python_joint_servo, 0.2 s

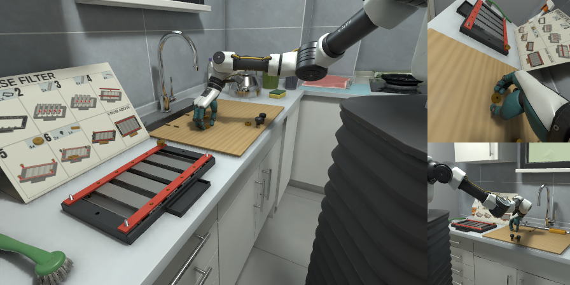R joints 16 53 73 83 -73 -60, 440 -517 29, 0 0 -100, 74 67 0, 33, tips 14 23 124, 24 71 125, 6 70 126, -10 40 66, -21 39 59. Torso joints 356. Base. Camera 396 349 359, 2 -90 -43, -100 -1 -2
arm.servo_j([0.271, 0.930, 1.266, 1.441, -1.272, -1.051])
arm.gripper.move(0.033)
arm.move_thumb(0.014, 0.023, 0.124)
arm.move_index(0.024, 0.071, 0.125)
arm.move_middle(0.006, 0.070, 0.126)
arm.move_ring(-0.010, 0.040, 0.066)
arm.move_little(-0.021, 0.039, 0.059)
torso.move(0.356)
base.move(0.000, 0.000, 0.000)

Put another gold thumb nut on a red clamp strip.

arm.servo_j([0.269, 0.930, 1.269, 1.440, -1.271, -1.049])
arm.gripper.move(0.030)
arm.move_thumb(0.015, 0.027, 0.124)
arm.move_index(0.024, 0.068, 0.125)
arm.move_middle(0.006, 0.067, 0.126)
